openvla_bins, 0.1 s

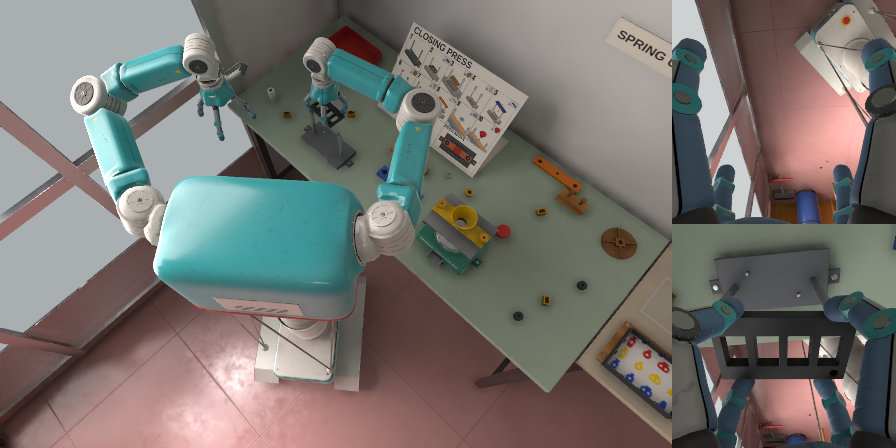R -27 -338 1293, 6 40 91, -10 91 -40, 77, tips 0 -46 123, 45 0 123, 0 45 123, -44 0 123. L -295 -297 1175, 6 40 92, 99 7 -9, 126, tips 0 73 123, 73 0 123, 0 -73 123, -73 0 123. Base. Camera 1258, -6 -39 -92

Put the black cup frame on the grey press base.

126 131 139 128 127 122 126 128 128 128 128 128 128 128 128 128 128 128 128 128 128 128 128 128 128 255 128 128 128 128 128 128 128 128 128 128 128 128 128 128 128
